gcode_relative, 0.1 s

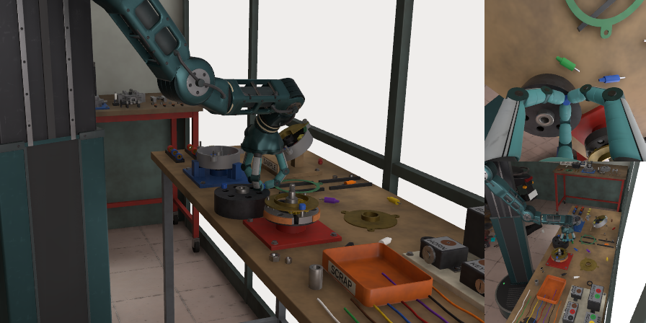R 61 458 44, 0 0 -100, 100 -1 0, 8, tips 0 -10 136, 12 7 137, -12 7 136. Base. Camera 1032 -524 480, -70 66 -26, 68 73 2

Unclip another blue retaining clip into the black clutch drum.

G91 G1 X0.0 Y0.0 Z0.0 A0.0 B0.0 C0.0 S13.8
M100 (index) 0.0 1.0 0.0
